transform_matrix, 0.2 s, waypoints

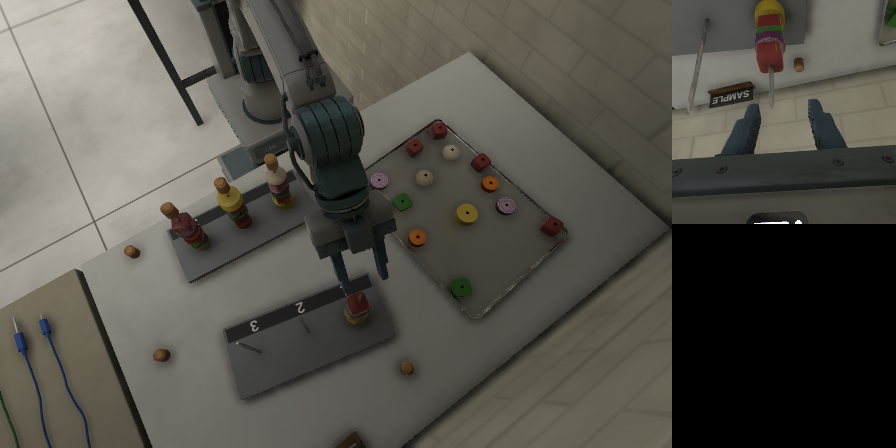R 700 -110 189, 59 -10 -80, 16 99 0, 47. Base. Camera 804 -212 712, -35 20 -92, 51 86 -1
matrix: -0.788 0.160 0.594 0.700 0.128 0.987 -0.096 -0.110 -0.602 0.000 -0.799 0.189; gripper: 0.047
base: 0.000 0.000 0.000

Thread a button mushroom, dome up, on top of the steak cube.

matrix: -0.789 0.160 0.593 0.675 0.128 0.987 -0.096 -0.071 -0.600 0.000 -0.800 0.206; gripper: 0.054
